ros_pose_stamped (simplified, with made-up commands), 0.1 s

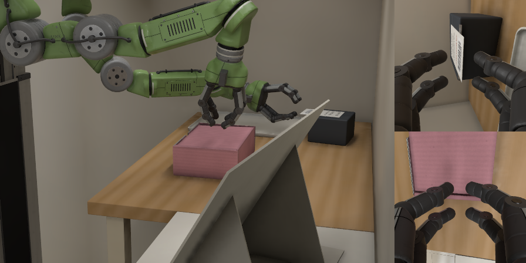R 566 -105 143, -17 20 -97, 99 4 -16, 13, tips 18 -15 147, 18 15 147, -18 14 146, -18 -15 147. L 686 329 85, 96 -14 -22, -22 3 -98, 31, tips 18 24 146, 18 -24 147, -18 -24 146, -18 24 147. Base. Camera 867 -1421 464, -25 93 -25, 97 26 0
right_pose: {position: {x: 0.5658, y: -0.1052, z: 0.1431}, orientation: {x: -0.691, y: -0.711, z: -0.012, w: 0.129}}
right_gripper: {position: 0.0133}
right_thumb: {thumb_x: 0.0184, thumb_y: -0.0148, thumb_z: 0.1471}
right_index: {index_x: 0.0184, index_y: 0.0146, index_z: 0.1465}
right_middle: {middle_x: -0.0184, middle_y: 0.0142, middle_z: 0.1465}
right_ring: {ring_x: -0.0184, ring_y: -0.0148, ring_z: 0.1469}
left_pose: {position: {x: 0.6865, y: 0.3293, z: 0.0855}, orientation: {x: -0.511, y: 0.592, z: -0.472, w: 0.408}}
left_gripper: {position: 0.0313}
left_thumb: {thumb_x: 0.0180, thumb_y: 0.0235, thumb_z: 0.1464}
left_index: {index_x: 0.0184, index_y: -0.0238, index_z: 0.1468}
left_middle: {middle_x: -0.0184, middle_y: -0.0236, middle_z: 0.1464}
left_ring: {ring_x: -0.0184, ring_y: 0.0239, ring_z: 0.1466}
base: {forward: 0.0000, left: 0.0000, turn_left: 0.000}

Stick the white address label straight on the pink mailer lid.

right_pose: {position: {x: 0.5658, y: -0.1052, z: 0.1430}, orientation: {x: -0.691, y: -0.711, z: -0.012, w: 0.130}}
right_thumb: {thumb_x: 0.0184, thumb_y: -0.0153, thumb_z: 0.1472}
right_index: {index_x: 0.0184, index_y: 0.0152, index_z: 0.1466}
right_middle: {middle_x: -0.0184, middle_y: 0.0146, middle_z: 0.1466}
right_ring: {ring_x: -0.0184, ring_y: -0.0153, ring_z: 0.1466}
left_pose: {position: {x: 0.7036, y: 0.3284, z: 0.0768}, orientation: {x: -0.494, y: 0.578, z: -0.495, w: 0.421}}
left_gripper: {position: 0.0317}
left_thumb: {thumb_x: 0.0180, thumb_y: 0.0240, thumb_z: 0.1465}
left_index: {index_x: 0.0184, index_y: -0.0237, index_z: 0.1467}
left_middle: {middle_x: -0.0184, middle_y: -0.0239, middle_z: 0.1465}
left_ring: {ring_x: -0.0184, ring_y: 0.0235, ring_z: 0.1467}
base: {forward: -0.0001, left: 0.0000, turn_left: 0.000}
